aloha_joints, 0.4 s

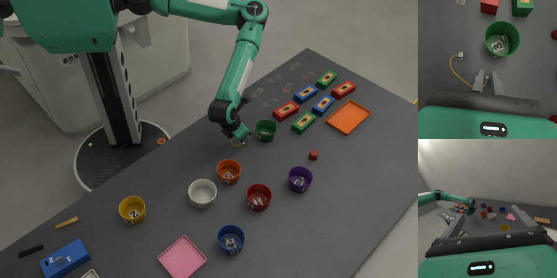R joints 41 25 -17 119 -90 63 -21, 548 -54 414, 23 97 -7, 97 -23 1, 110. L joints 56 78 -78 101 -117 95 148, 431 598 39, -25 42 -87, 85 52 0, 17. Torso joints 694. Camera 1259 443 1010, -65 2 -76, 5 100 -1
[0.981, 1.363, -1.367, 1.770, -2.049, 1.657, 2.591, 0.15, 0.715, 0.428, -0.289, 2.075, -1.575, 1.100, -0.362, 1.00, 0.694]

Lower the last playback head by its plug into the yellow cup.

[0.955, 1.335, -1.377, 1.732, -2.066, 1.622, 2.593, 0.15, 0.715, 0.428, -0.288, 2.076, -1.574, 1.100, -0.362, 1.00, 0.694]
